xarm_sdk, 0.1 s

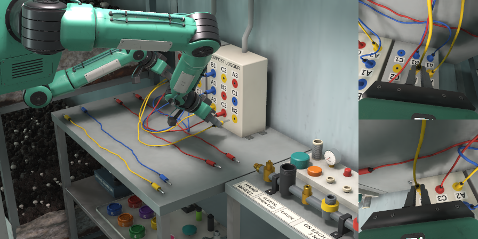R 683 -84 932, 70 -3 -71, 4 100 -1, 13. L 682 204 1003, 70 5 -71, -6 100 1, 14. Base. Camera -374 -1595 1800, 47 78 -42, 85 -53 -3
right.set_servo_cartesian([683.4, -84.4, 932.2, -179.4, 44.6, 178.4])
right.set_gripper_position(101)
left.set_servo_cartesian([682.4, 204.3, 1003.3, 179.5, 44.9, -176.7])
left.set_gripper_position(104)
base.move(0.0, 0.0, 0.0)

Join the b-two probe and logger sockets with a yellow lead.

right.set_servo_cartesian([697.9, -78.7, 929.8, -179.6, 45.0, 181.3])
right.set_gripper_position(0)
left.set_servo_cartesian([694.8, 199.3, 996.0, 179.6, 44.9, -178.8])
left.set_gripper_position(1)
base.move(-0.1, 0.0, 0.0)
